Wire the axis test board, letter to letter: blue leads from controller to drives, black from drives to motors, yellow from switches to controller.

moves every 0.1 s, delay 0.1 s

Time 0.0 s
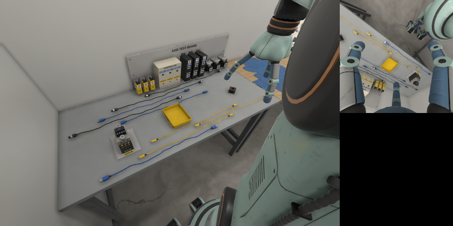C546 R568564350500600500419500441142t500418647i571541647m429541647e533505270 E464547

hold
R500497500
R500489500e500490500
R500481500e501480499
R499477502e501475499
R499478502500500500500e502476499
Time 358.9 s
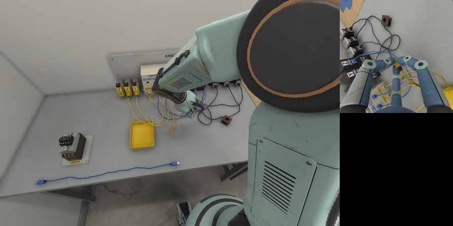C553 R520625353547583530431556455008t500489644i510505645m489506646e528514284 E492554

R442501517505477495500i480495489m521494488
R441501517506476495500
R441502517507476495500i480496489
R442502516507476496500t500503498
R443504517507476497500t500503499m521495488
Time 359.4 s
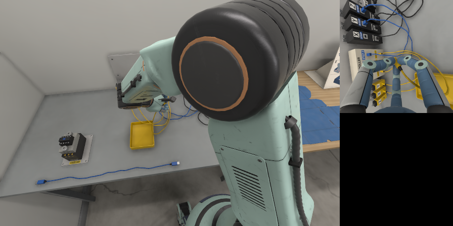C553 R487626363536573557462568437008t500489644i510506645m489507646e514521286 E492554

R443507517508476498500
R444511517508476498500
R444516517508476498500
R447523516508478500500
R450529516507480501500i480497489
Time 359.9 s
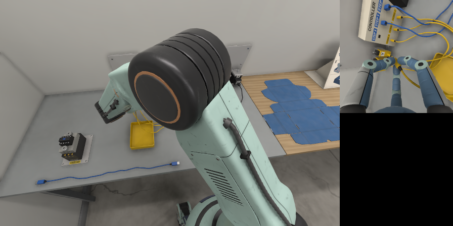C553 R455633373510562578493578438008t500489645i510506645m489507646e500532290 E492554

R452534517506483501500t500502499
R455538518505486501500
R458540522503489500500
R463537527502493501500
R473529531502496501500
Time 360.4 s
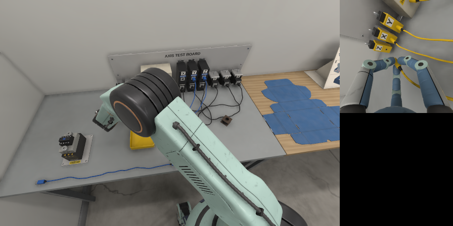C553 R430652383491556582506583444008t500489645i510506645m489507646e486554298 E492554

R483521532
R492513528500499501500
R497508523
R500503514
hold
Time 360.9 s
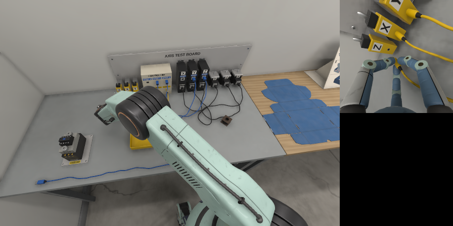C553 R425658396489556582507583445008t500489645i510506645m489507646e484567303 E492554

hold
hold
hold
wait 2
R501500503502500500500
R501500507503500500500
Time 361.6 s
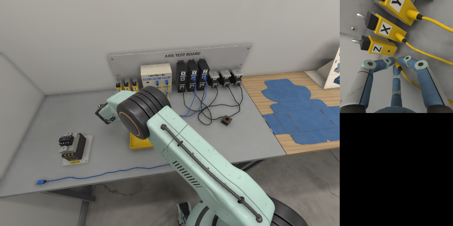C553 R425658396489555583507583445008t500489645i510506645m489507646e484568304 E492554

R501500508503500500500m522495487
R501499508503501500500t500501499
R500499507
R499500505501500500500
R499500504
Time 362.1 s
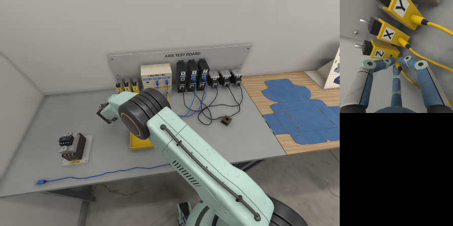C553 R425658400490552585507586449008t500488644i510506645m489507646e484570305 E492554

R499500504
R499500503
R500500503i480496489
R500500504
R500500504t500501500
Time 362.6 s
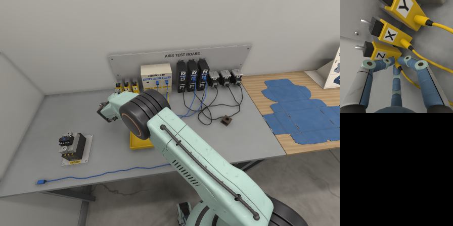C553 R425658402490551585507586449008t500488644i510506645m490507645e484572306 E492554

hold
Rm521494488
hold
hold
Rt500508496i471491479m530487476
R500500503t500514492i466487472m535484469
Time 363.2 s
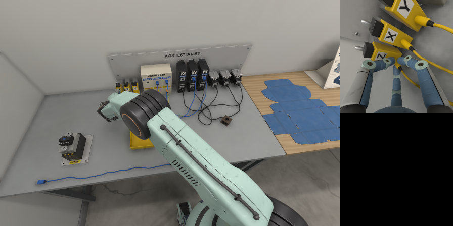C553 R425658403490551585507586449007t500489644i510506645m490507645e484572306 E492554

R500500504i465487472
R500500505t500513493i465487472
R499501505i466488474m533486473
R499501506t500512494
hold
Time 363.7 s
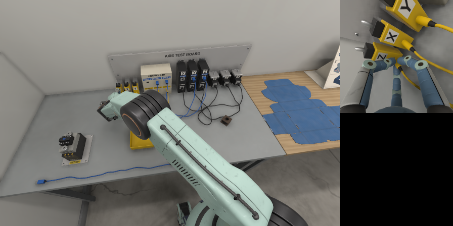C553 R425658404490551585507586449006t500490643i510506645m490507645e484573306 E492554

Rt500509496i473491481m526488481
R500501504t500503499i490497495m510496495
R500501503t500499500i501500500m499500500
R500501502t500497500i502501500m498501500
R500501501t500496500m498501500
R500500500t500497500
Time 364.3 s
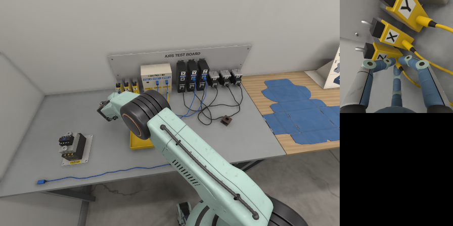C553 R425658403490551585507586449011t500488644i513507646m488509645e484572306 E492554

R501500499
Rt500501500
Rt500501500
hold
hold
R501501497500499500500
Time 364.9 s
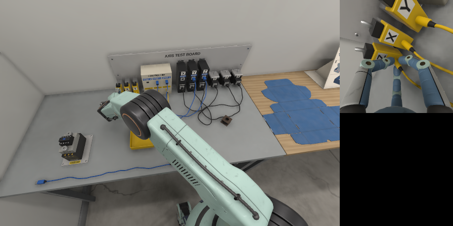C553 R425658403490551585507586449013t500487644i513507645m487509645e484572306 E492554

R501501494500498500500
R501501493500497500500
R502502492500497500500t500499503i498499501m501497501
R502502493500497500500
R502502494t500495502i498499501m502497501
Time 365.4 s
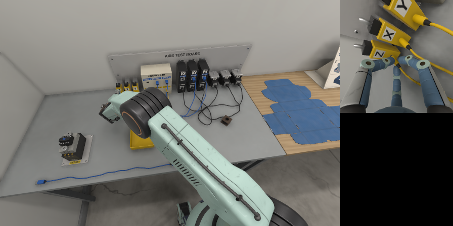C553 R426659400486551585509586450013t500486646i512507646m487508646e485569305 E492554

R501502496499499500500i496498500m503498500
Ri496498500m504498500
Ri496498500m504498500
Ri496498500m504498500
R500499500500502500500t500505498i494497496m507496496
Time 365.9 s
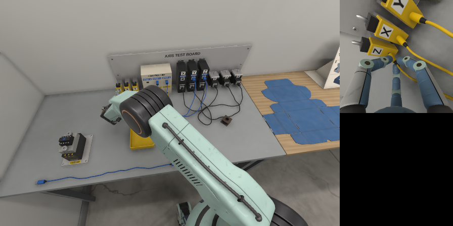C553 R426659398485552584510586449010t500482647i508504647m491505647e485568305 E492554

R499499501500504500500t500518492i479488485m521488485
R498500502t500528484i468482471m532482471
R498500503t500529482i466481467m534481467
R499501505t500527482
R500502506
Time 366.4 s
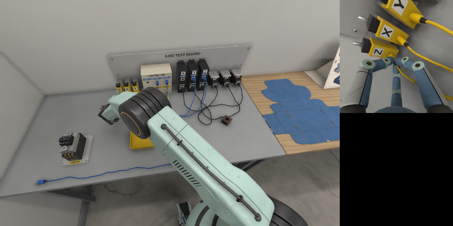C553 R425658399488552585508586449003t500487645i505503645m493505646e484569305 E492554

R500501507
R499501508
R499501509
R499501510
R499503510t500521487i473483474m527478473
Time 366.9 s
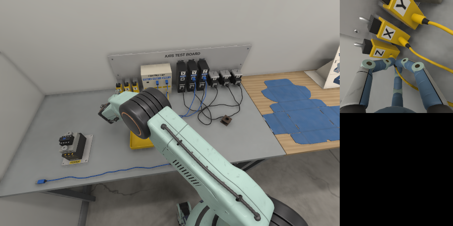C553 R425658401488551585508586449000t500489643i503503644m497508644e484570306 E492554

R499503512t500517490i477485479m523480478
R499503513t500514493i481488485m519482483
R498503515t500509496i486492490m514484488
R497503511i487495492m510485490
R497502508t500510495i486495491m508484491
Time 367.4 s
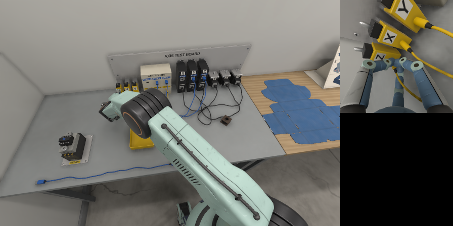C553 R425658403488551585508586449000t500489643i502498641m504510642e484572307 E492554

Rt500512494i485495491m509483490
Rt500513493i484494489m510482488
Rt500514493i483493489m511482488
Rt500515492i482493488m512481487
Rm513483487
